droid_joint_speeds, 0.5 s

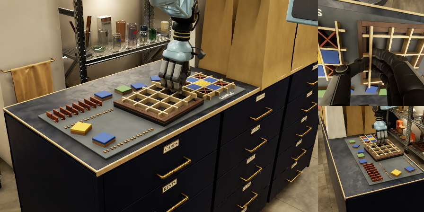R joints -47 98 -66 108 109 75 -157, 638 -13 67, 0 10 -100, 0 100 10, 5, tips 0 -17 175, 30 11 178, 0 11 179, -30 12 178. Torso joints 861. Base. Camera -117 997 574, 58 -70 -42, -76 -65 2

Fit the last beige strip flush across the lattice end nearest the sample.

[-0.04, 0.05, -0.10, -0.03, -0.08, -0.09, 0.07, 0.79, 0.000, -0.025, 0.000, 0.000, 0.031, 0.000, 0.000, 0.029, 0.000, 0.000, 0.026, 0.000, 0.002, 0.000, 0.000, 0.000]
